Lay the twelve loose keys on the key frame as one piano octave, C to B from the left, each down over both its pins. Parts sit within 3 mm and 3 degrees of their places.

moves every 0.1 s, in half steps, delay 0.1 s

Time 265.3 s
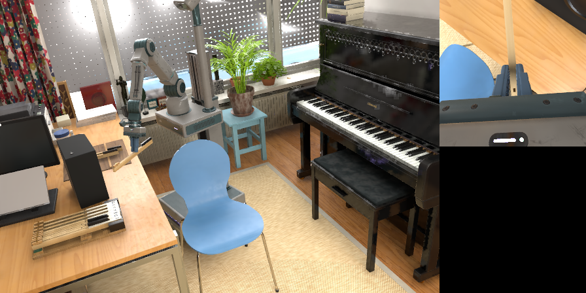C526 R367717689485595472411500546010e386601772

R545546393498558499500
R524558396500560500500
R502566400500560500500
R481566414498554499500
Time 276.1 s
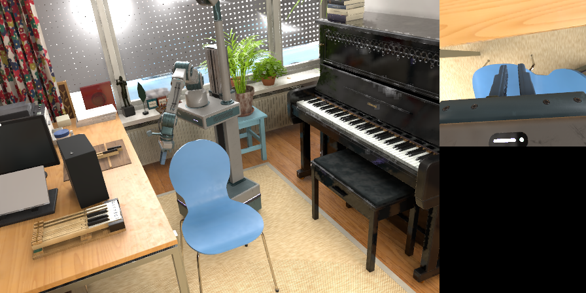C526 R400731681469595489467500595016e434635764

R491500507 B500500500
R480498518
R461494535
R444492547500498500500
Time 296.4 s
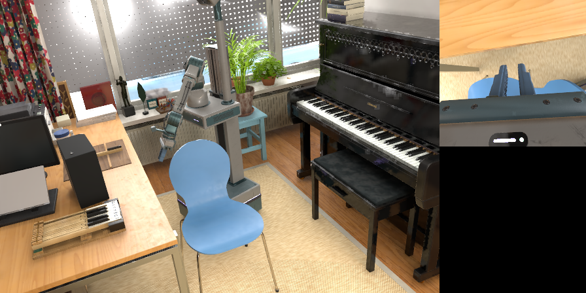C526 R397730688454588485469500595016e451632766

hold
hold
R493500508
R480498518
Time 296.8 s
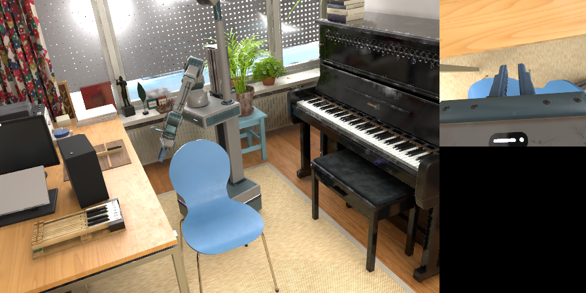C526 R396730688454588485469500595016e451633766

R464494533
R448492547500498500500
R429490558500490500500
R414488568500480500500
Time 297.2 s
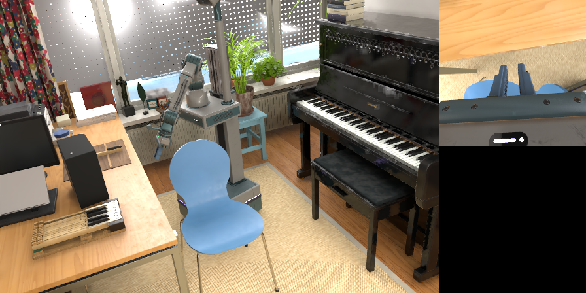C526 R389729694454588485469500595016e448628769

R406488573500470500500
R406488573501462498500
R405490571501458498500
R403492570500458500500
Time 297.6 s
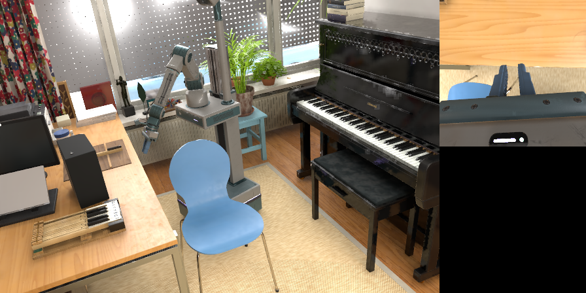C526 R370726710459588476449500586016e431615777

R403492570500468500500
R402492572500482500500
R401490574501498498500
R401492576503512499500
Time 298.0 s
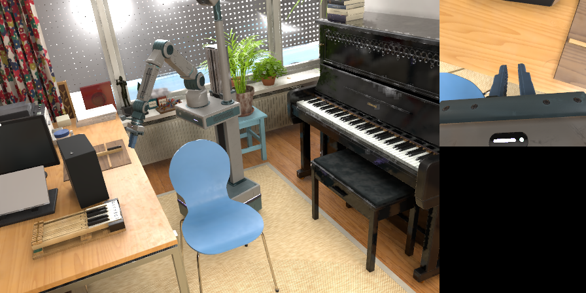C526 R349724725466588467431500572016e406608792

R398492577503522499500
R398494577500528500500
R398498577500530500500
R398504577500528500500
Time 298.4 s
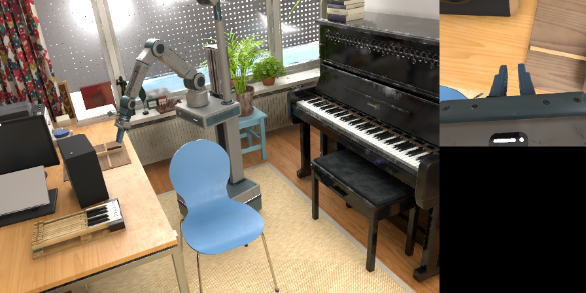C526 R327722742462588472441500581016e394608801

R399512575500524500500
R401520576500518500500
R401528574500514500500
R402534572500512500500
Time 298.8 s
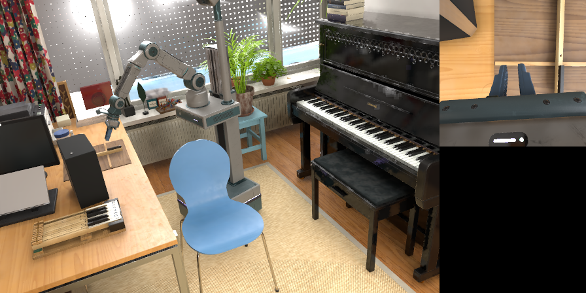C526 R305724758458589480457500590016e383612806

R408544568500508500500
R416552562500504500500
R435558548
R456560532
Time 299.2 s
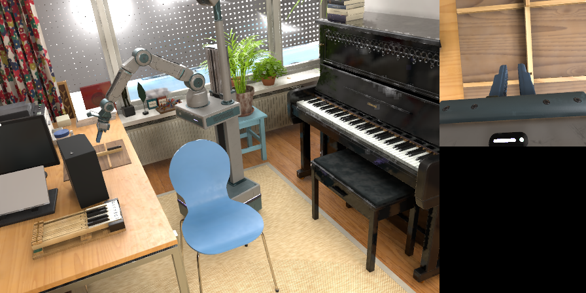C526 R285733773457589483463500593016e368622814

R477548515
R492532505
R499516502
hold
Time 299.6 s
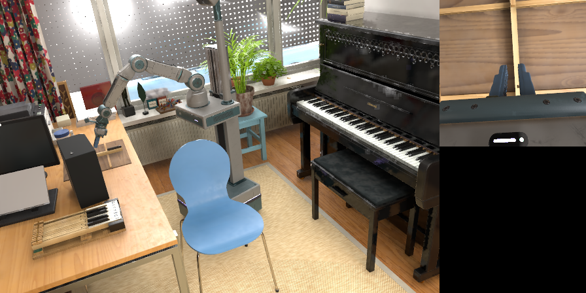C526 R279743778457589482463500593016e362631817

hold
hold
R499506502500502500500
R500514504
R500526506500502500500
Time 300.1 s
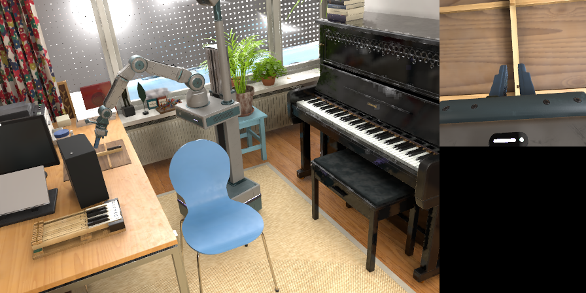C526 R279743778457589483463500593016e362631816

R500536511
R500540506
R499538502
R501530498
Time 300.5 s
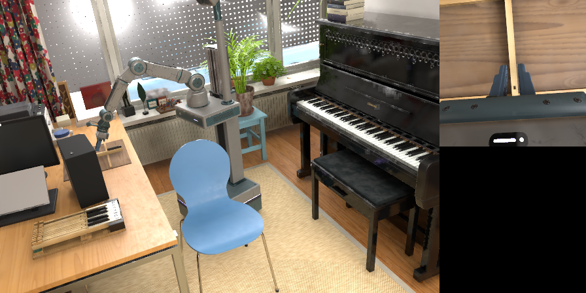C526 R279750779457589483464500593016e360635816

R500520500
hold
R500504500
R500502500500500500484
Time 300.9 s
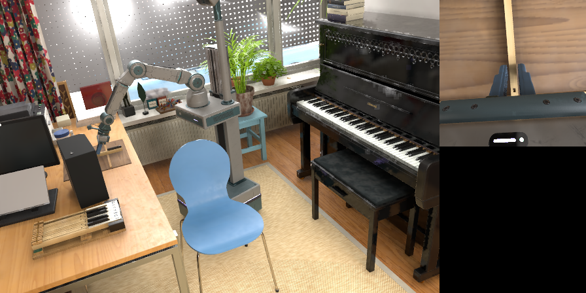C526 R279754779457589483464500593016e359638815

hold
hold
hold
R501500498
R500492500
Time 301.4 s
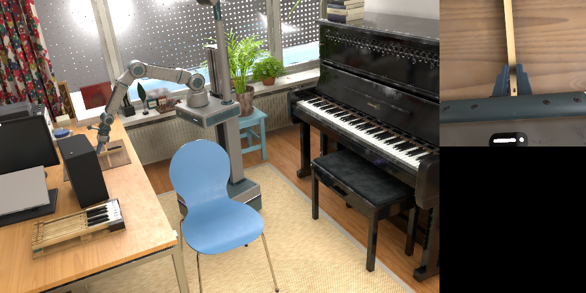C526 R279754779457589483464500593010e359638815

R500480500
R500464500
R502452501
R502458501
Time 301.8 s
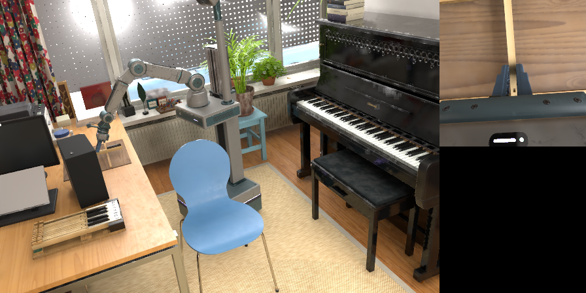C526 R279751779457589483464500593010e360635815

R500474500
R500490500
hold
hold
